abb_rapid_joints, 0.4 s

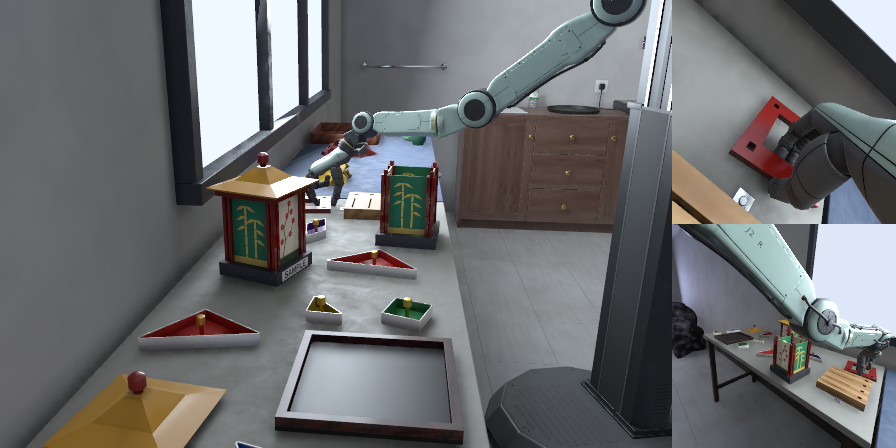R joints 35 44 41 20 -53 -35, 730 -372 19, 0 -1 -100, 99 -14 0, 28, tips 19 31 149, 31 78 150, 8 78 150, -13 48 76. Torso joints 668. Base. Camera 943 1405 515, -13 -94 -30, -99 14 0
MoveAbsJ [35.3,43.8,41.1,20.0,-52.7,-35.1], vmax, fine, tool0;
g_MoveTo 27.7;
Set_thumb [19.1,31.3,148.7];
Set_index [30.7,77.9,149.9];
Set_middle [7.7,78.3,149.8];
Set_ring [-13.2,48.4,75.8];
Set_torso [668.2];
Set_base [0.0,0.0,0.0];

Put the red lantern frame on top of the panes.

MoveAbsJ [35.4,43.1,43.0,20.0,-53.6,-34.7], vmax, fine, tool0;
g_MoveTo 12.9;
Set_thumb [21.1,51.2,143.5];
Set_index [29.8,68.5,147.1];
Set_middle [7.3,70.2,146.9];
Set_ring [-13.2,49.4,70.7];
Set_base [-0.1,0.0,0.0];
